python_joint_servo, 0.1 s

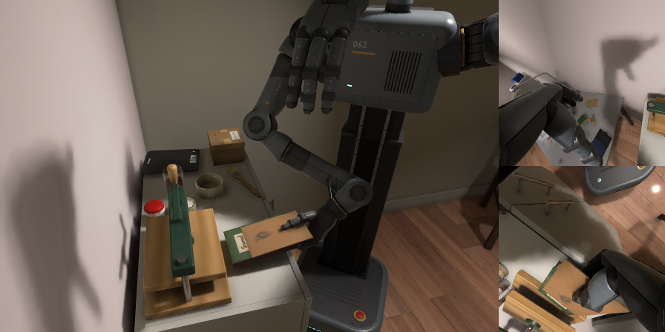R joints 28 26 -86 97 -3 -110 -44, 410 -144 55, 62 -78 -7, -4 5 -100, 14, tips 17 30 124, 25 62 124, 6 61 124, -14 59 120. L joints 108 36 -65 68 -105 89 -126, 603 -64 543, 0 0 -100, -100 0 0, 96, tips 17 13 122, 29 -106 123, 6 -107 125, -18 -107 121. Torso joints 759. Camera 1056 45 700, -76 -36 -54, -42 91 0
right.servo_j([0.486, 0.446, -1.502, 1.689, -0.060, -1.925, -0.765])
right.gripper.move(0.014)
right.move_thumb(0.017, 0.030, 0.124)
right.move_index(0.025, 0.062, 0.124)
right.move_middle(0.006, 0.061, 0.124)
right.move_ring(-0.014, 0.059, 0.120)
left.servo_j([1.891, 0.624, -1.139, 1.182, -1.826, 1.557, -2.192])
left.gripper.move(0.096)
left.move_thumb(0.017, 0.013, 0.122)
left.move_index(0.029, -0.106, 0.123)
left.move_middle(0.006, -0.107, 0.125)
left.move_ring(-0.018, -0.107, 0.121)
torso.move(0.759)

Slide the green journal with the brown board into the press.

right.servo_j([0.491, 0.430, -1.508, 1.662, -0.064, -1.945, -0.763])
right.gripper.move(0.000)
right.move_thumb(0.022, 0.070, 0.104)
right.move_index(0.023, 0.040, 0.115)
right.move_middle(0.006, 0.050, 0.119)
right.move_ring(-0.013, 0.054, 0.119)
left.servo_j([1.892, 0.624, -1.139, 1.184, -1.826, 1.558, -2.191])
